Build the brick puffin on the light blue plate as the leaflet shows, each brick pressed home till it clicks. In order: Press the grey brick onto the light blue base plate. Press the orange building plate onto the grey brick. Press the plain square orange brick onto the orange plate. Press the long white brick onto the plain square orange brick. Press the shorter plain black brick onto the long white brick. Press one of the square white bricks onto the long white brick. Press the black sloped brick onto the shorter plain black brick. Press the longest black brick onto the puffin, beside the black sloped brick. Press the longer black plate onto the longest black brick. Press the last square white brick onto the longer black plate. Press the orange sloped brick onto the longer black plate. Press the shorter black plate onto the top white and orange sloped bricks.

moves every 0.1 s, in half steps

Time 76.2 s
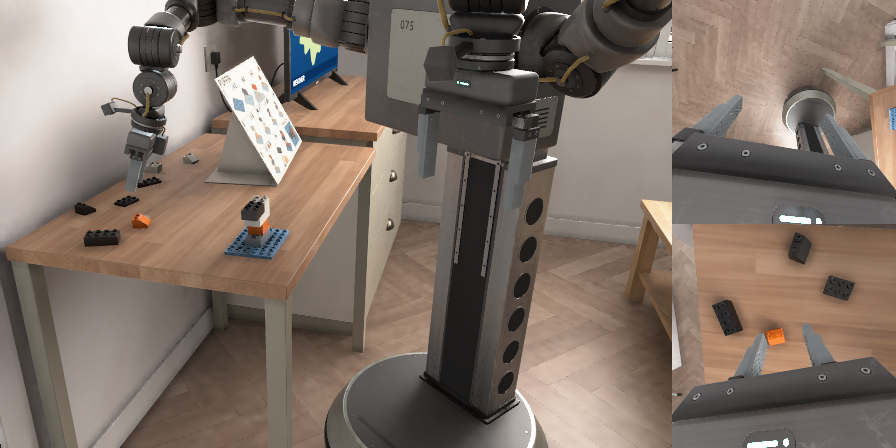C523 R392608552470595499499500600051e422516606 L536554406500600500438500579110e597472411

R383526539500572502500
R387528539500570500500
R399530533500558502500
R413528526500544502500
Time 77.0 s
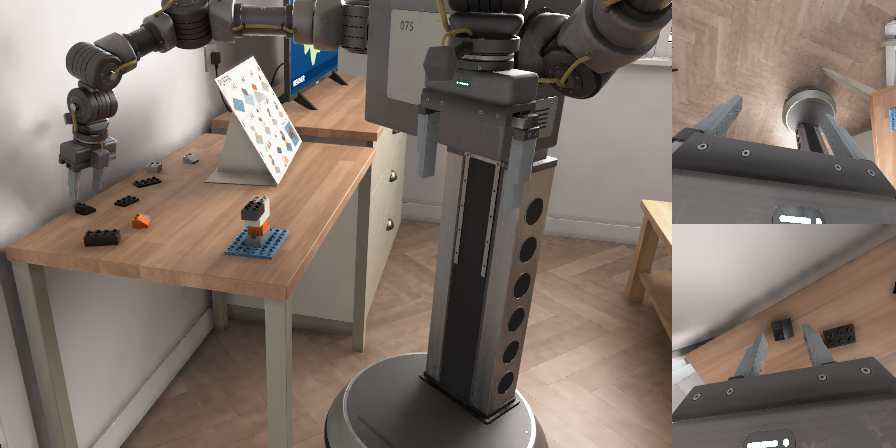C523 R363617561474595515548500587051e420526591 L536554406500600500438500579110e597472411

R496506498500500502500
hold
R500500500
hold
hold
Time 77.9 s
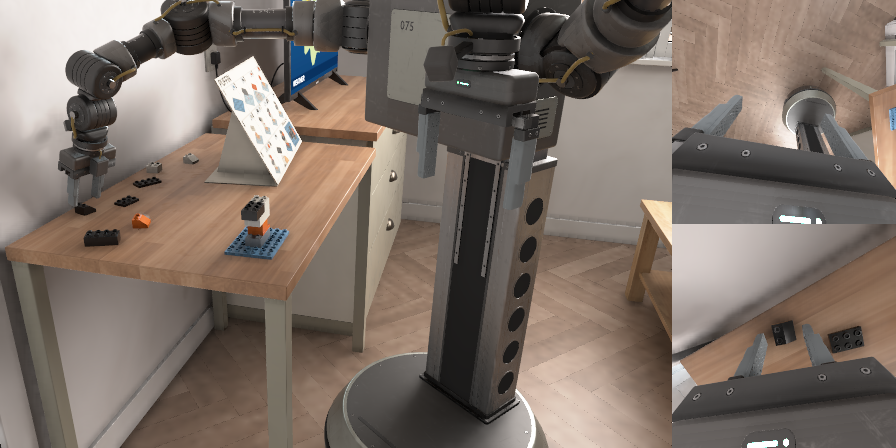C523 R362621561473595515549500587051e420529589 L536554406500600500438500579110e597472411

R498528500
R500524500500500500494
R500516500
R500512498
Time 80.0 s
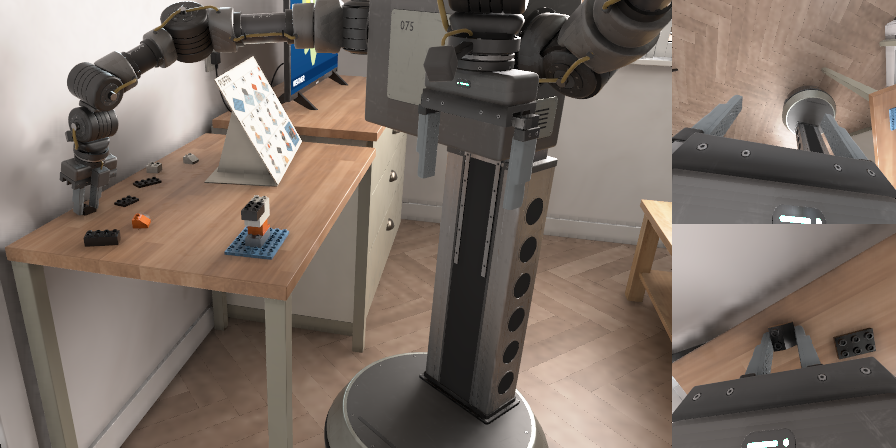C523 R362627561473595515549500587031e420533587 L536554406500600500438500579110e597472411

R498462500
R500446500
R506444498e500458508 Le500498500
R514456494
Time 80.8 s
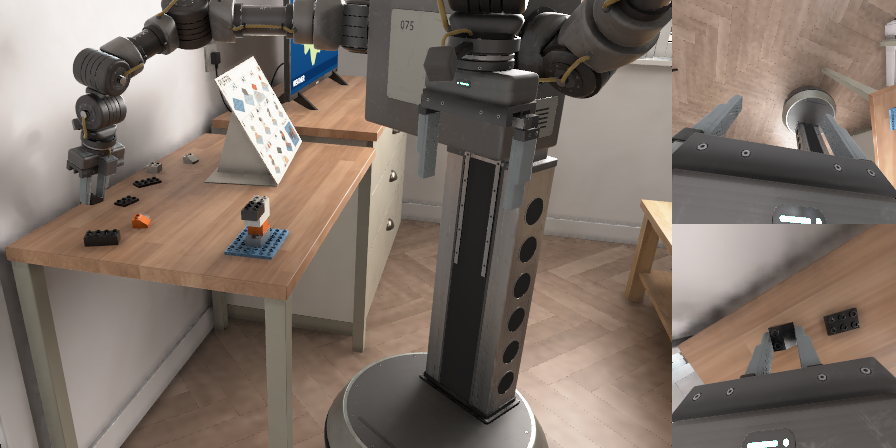C523 R369621558473595515549500587031e420526590 L536554406500600500438500579110e597472411

R520544491
R510534496
R502522500
R500514500
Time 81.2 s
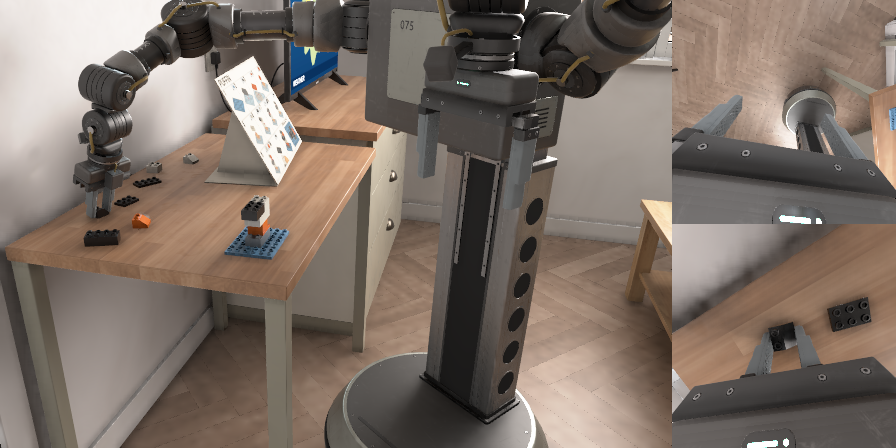C523 R371627557473595515549500587031e420530589 L536554406500600500438500579110e597472411

hold
hold
R500502500500500500515
hold
hold
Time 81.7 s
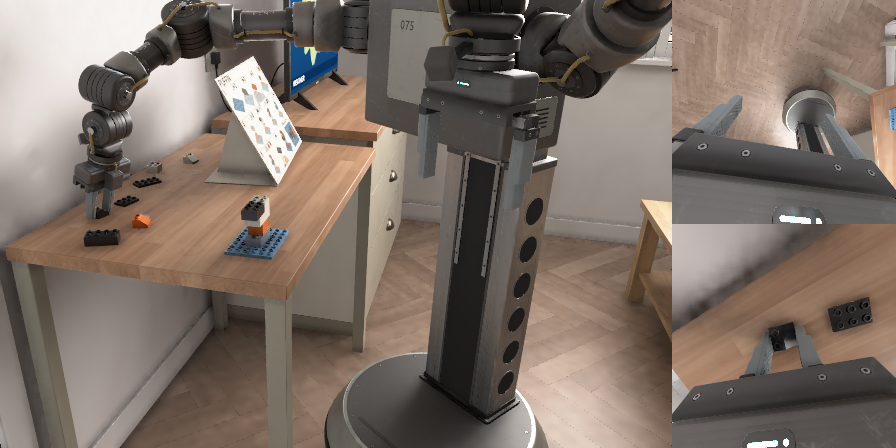C523 R371627557473595515549500587039e420531589 L536554406500600500438500579110e597472411

R500502500
R500498500500500498500
R502490498496500492500
R504480496490500482500
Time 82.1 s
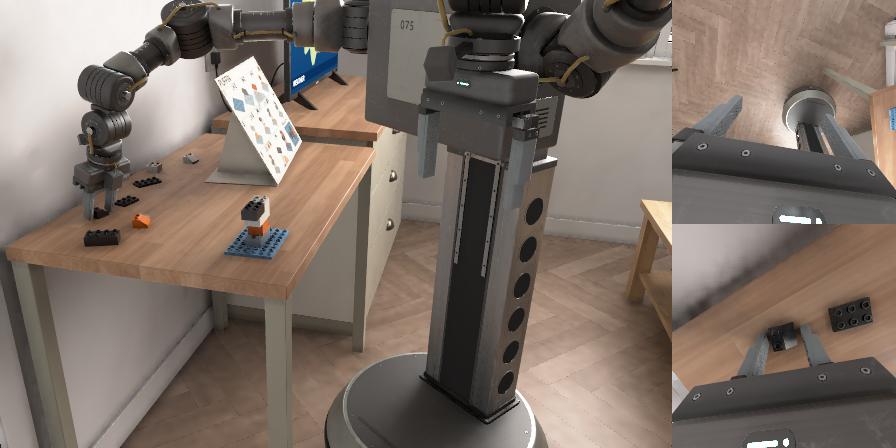C523 R371627557475596514549500587046e420531589 L536554406500600500438500579110e597472411

R508468496483500470500
R510458496477504463504
R508462496479516469500
R506474496487532480500
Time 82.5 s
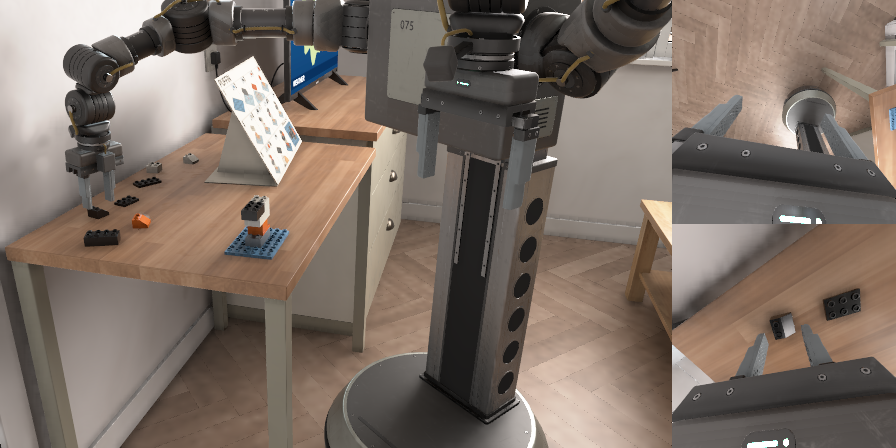C523 R372620556495600502553501585050e420528590 L536554406500600500438500579110e597472411

R502488498494552490500
R500494500498566496500
R496498502500574500500
R496498502500576500500
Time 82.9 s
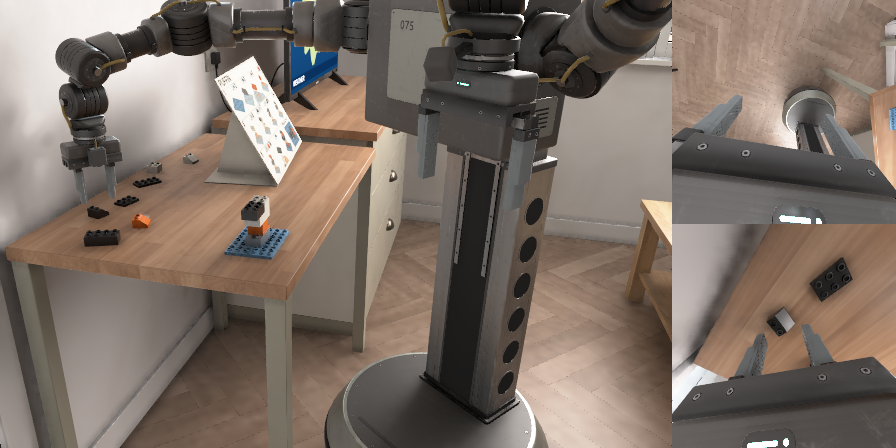C523 R372618556500600500581500558050e420530588 L536554406500600500438500579110e597472411

R496498502500576500500e500502496
R496498500500576500500
R494498502500576500500e500498494
R494498502500576500500
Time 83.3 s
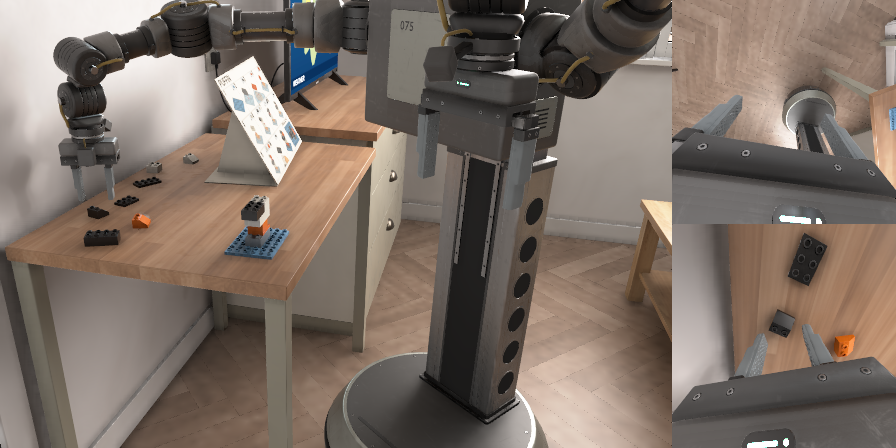C523 R371618556500600500599500511050e420530587 L536554406500600500438500579110e597472411

R496500504500576500500e502498498
R496502502500576500500
R498502502500566500500e498498498
R498502500500552500500
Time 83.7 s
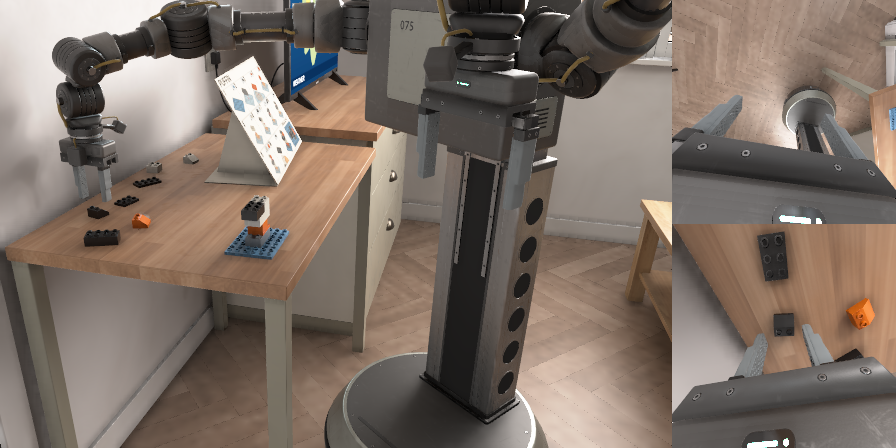C523 R371618556500600500593500463050e420531586 L536554406500600500438500579110e597472411

R500502500500530500500
hold
hold
R500500500500500500500
hold
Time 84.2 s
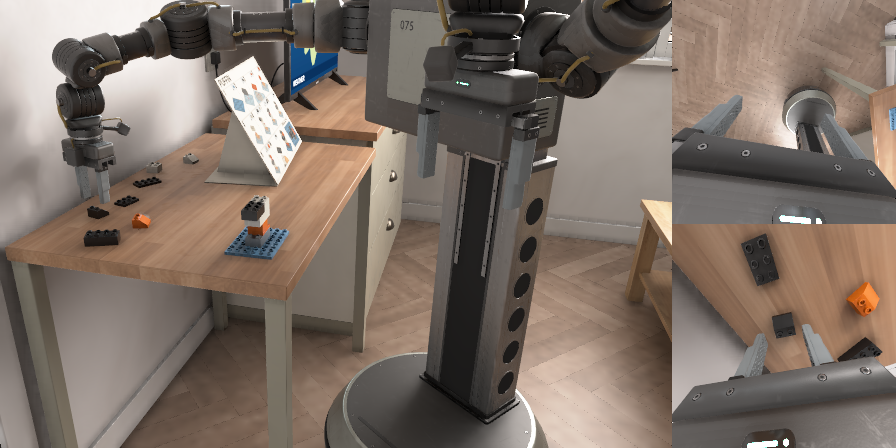C523 R370619556500600500587500450050e420531586 L536554406500600500438500579110e597472411

R500504500
R500514500
R502526502
R502532500
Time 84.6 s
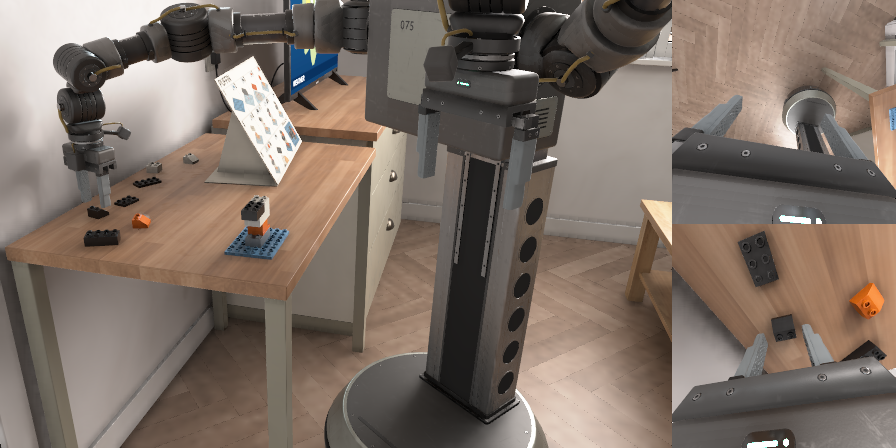C523 R371622557500600500587500450050e421532586 L536554406500600500438500579110e597472411

R500530500500502500494
R500522500
R500514500
R500508500
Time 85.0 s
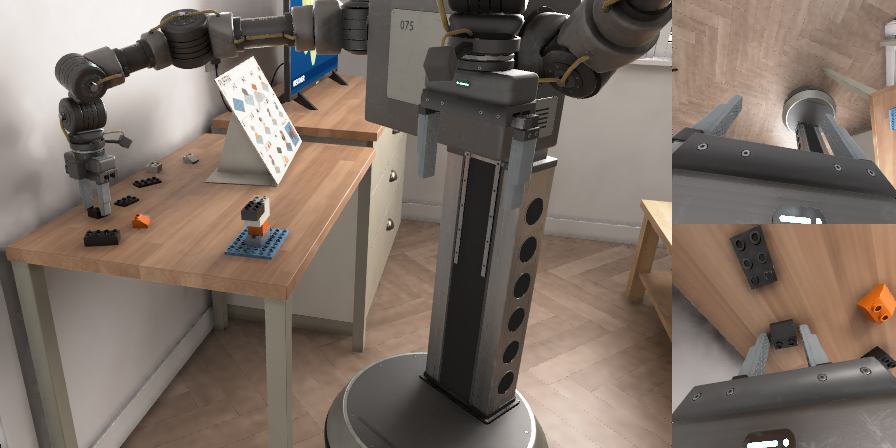C523 R371626557500600500586500450044e421536585 L536554406500600500438500579110e597472411

R500504500
hold
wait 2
R500500500500500500460
R500500500500500500460
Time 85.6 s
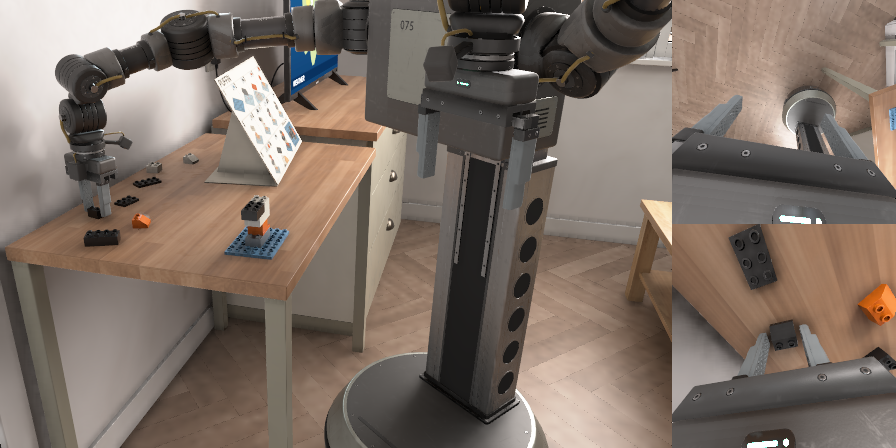C523 R371626557500600500586500450044e421536584 L536554406500600500438500579110e597472411

R500500500500500500460
R500500500500500500463
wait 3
R500502500
hold
hold
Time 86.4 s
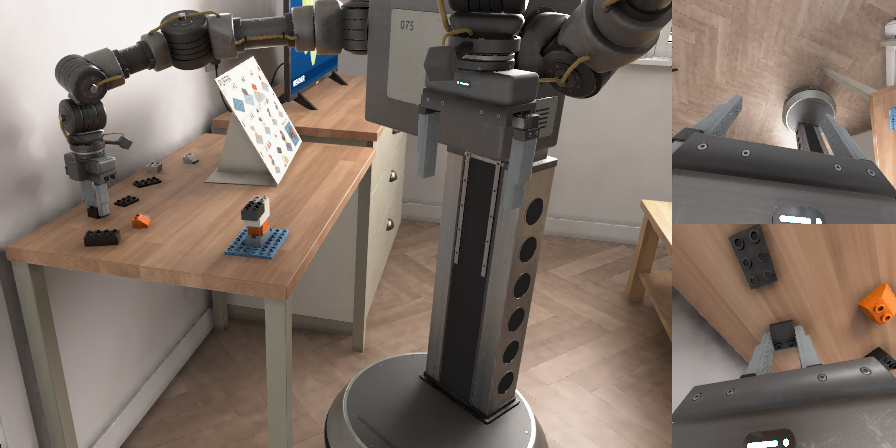C523 R371626556500600500586500450031e421536584 L537554406500600500438500579110e597472411

R500492500
R500478500
R500456500
R506442500500498500500
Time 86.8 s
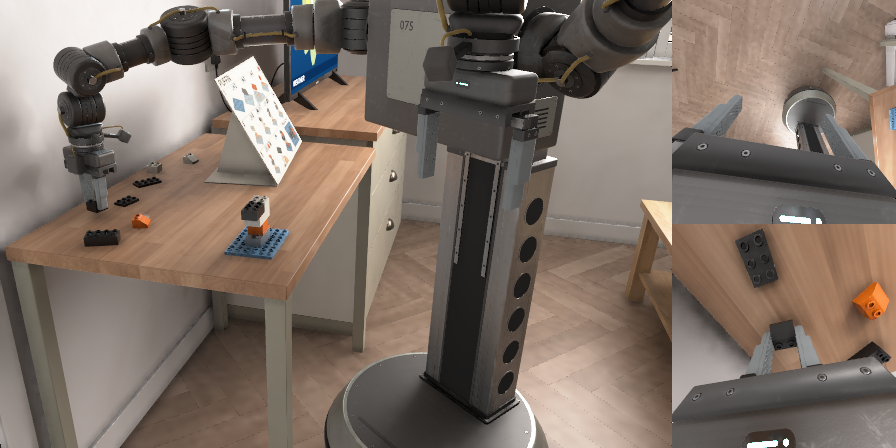C523 R370623557500600500586500450031e421534585 L536554406500600500438500579110e597472411

R524442491500488500500e495448534
R546454485500476500500e499446546
R565466480500454500500
R569470476500436500500e503458538
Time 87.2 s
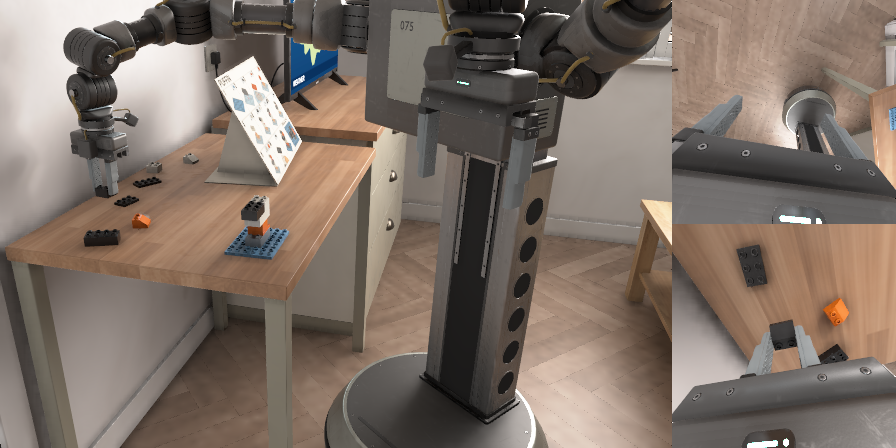C523 R379612553499600500595501469031e420524593 L536554406500600500438500579110e597472411

R569478476500424498500e503462524
R567480476500420498500e504464514
R565482476500420498500e504470514
R565482478500420500500e504474510
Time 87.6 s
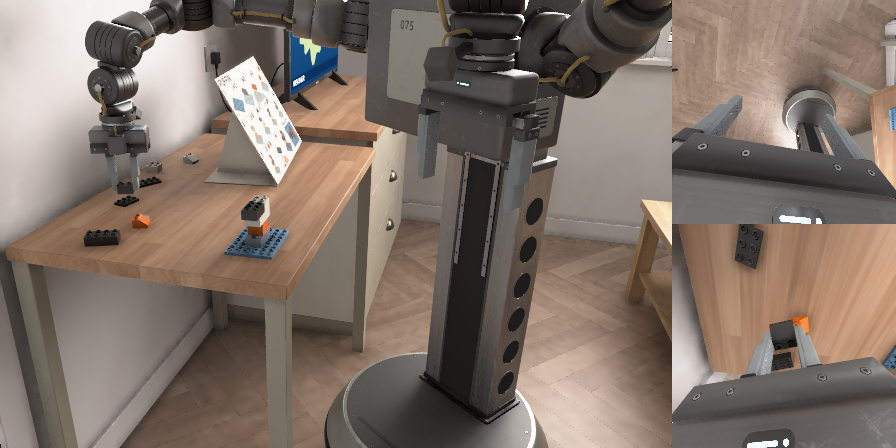C523 R392609549500600500598500521031e421517597 L536554406500600500438500579110e597472411

R567482478500420500500e504476506
R567484478500420500500e504476504
R565484476500422498500
R565484476500422498500
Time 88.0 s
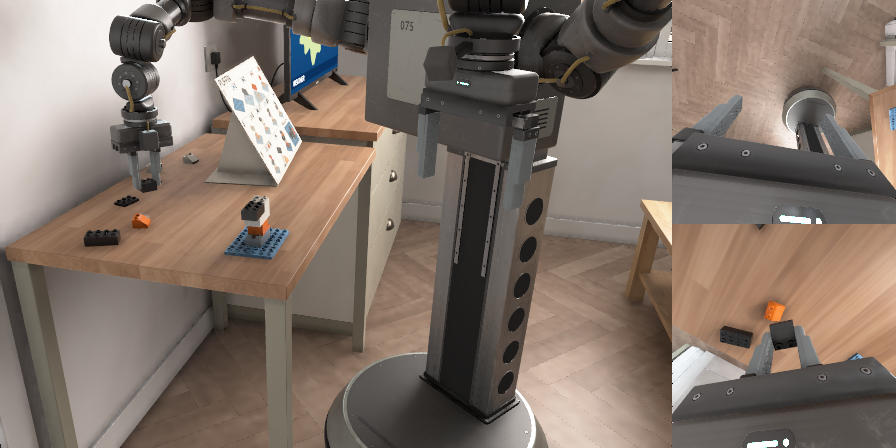C523 R405605544500600500573500568031e422513598 L536554406500600500438500579110e597472411

R565484476500422500500
R565486476500422500500
R567488474500420500500
R567488474500420498500e503480476
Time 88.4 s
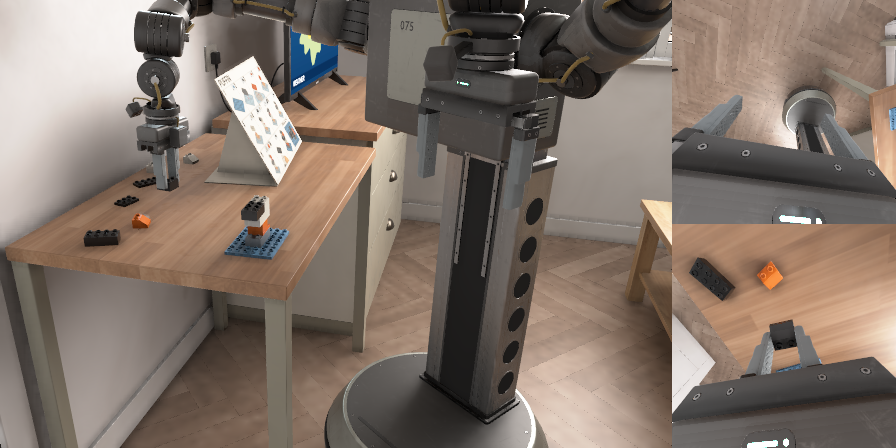C523 R418603540499600500528500596031e422510596 L536554406500600500438500579110e597472411

R565490474500422498500e503478472
R565490474500422498500
R565490474500420500500
R565488474500420500500
